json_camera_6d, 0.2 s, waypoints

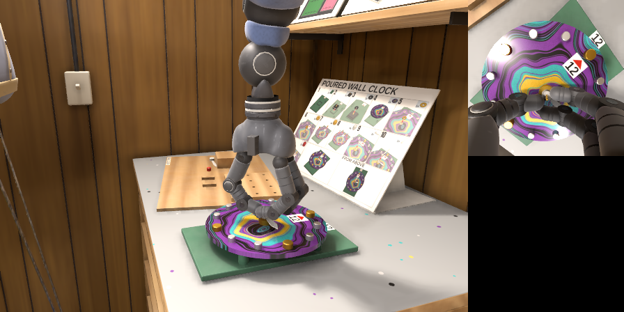R 54 105 655, 3 97 26, 89 9 -45, 0, tips 0 -15 159, 15 15 161, -15 1 157. Camera 337, 0 -96 -27
{"arm": {"position": [0.054, 0.105, 0.655], "rotation": [0.463, -0.240, 0.853, 0.886, 0.091, -0.454], "gripper": 0.000, "thumb": [0.000, -0.015, 0.159], "index": [0.015, 0.015, 0.161], "middle": [-0.015, 0.001, 0.157]}}

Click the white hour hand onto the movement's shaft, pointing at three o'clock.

{"arm": {"position": [0.054, 0.106, 0.655], "rotation": [0.463, -0.240, 0.853, 0.886, 0.092, -0.455], "gripper": 0.000, "thumb": [0.000, 0.002, 0.148], "index": [0.015, -0.003, 0.151], "middle": [-0.015, -0.005, 0.152]}}
